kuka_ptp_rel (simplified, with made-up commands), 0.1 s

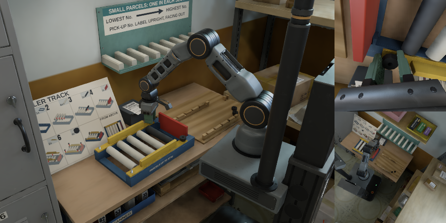R joints -6 44 94 0 42 165, 552 52 77, 0 0 -100, -36 93 0, 28. Torso joints 484. Base. Camera -284 970 852, 54 -67 -51, -78 -63 1

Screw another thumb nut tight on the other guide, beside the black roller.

PTP_REL {A1 0.00, A2 0.04, A3 -0.05, A4 0.00, A5 0.02, A6 0.45}
GRIP(42.7)
